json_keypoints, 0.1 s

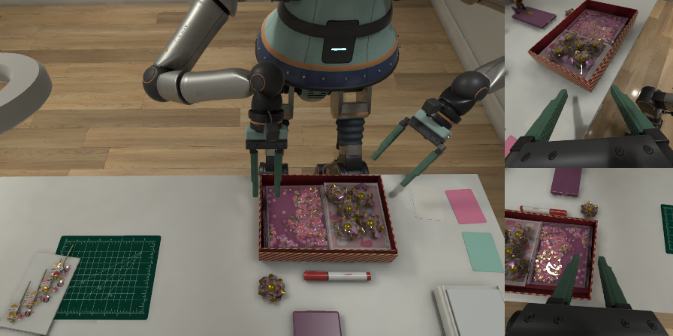R 464 -174 98, 56 0 -83, 1 -100 1, 34. L 382 115 59, 42 -59 -68, -82 -57 -1, 80. Camera 835 -185 731, -56 -2 -83, -1 100 -2
{"right": {"points": [396.6, -174.1, 197.8, 463.3, -147.1, 98.1, 463.8, -200.8, 98.4]}, "left": {"points": [331.2, 186.2, 141.5, 340.7, 86.5, 58.7, 422.7, 143.2, 59.9]}}

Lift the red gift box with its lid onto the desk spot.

{"right": {"points": [372.2, -174.4, 219.2, 438.4, -147.7, 119.1, 438.8, -201.4, 119.5]}, "left": {"points": [320.5, 202.1, 156.6, 329.7, 102.3, 73.8, 411.8, 158.9, 74.8]}}
